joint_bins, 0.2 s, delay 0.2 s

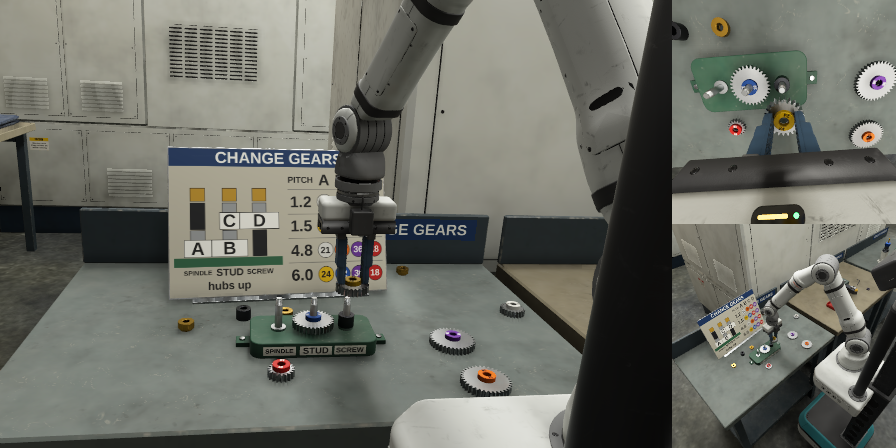R joints -24 27 116 0 38 24, 484 192 989, -1 -1 -100, 2 -100 1, 25. Torso joints 572. Base. Camera -316 355 1306, 95 -16 -28, -15 -99 6

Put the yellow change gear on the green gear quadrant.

117 139 108 128 136 139 39 128 128 128 128
